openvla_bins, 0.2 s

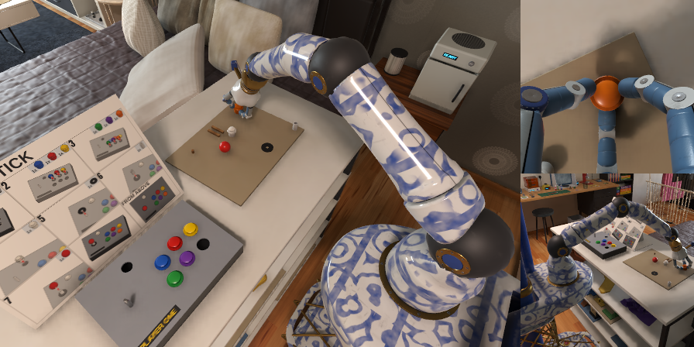R -72 -226 1001, -28 19 94, 96 10 27, 25, tips 0 -21 145, 18 10 145, -17 10 145. Base. Camera 1505, 3 -62 -79

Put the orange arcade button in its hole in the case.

128 125 124 128 128 128 17 128 128 128 128 128 128 128 128 128 128 128 128
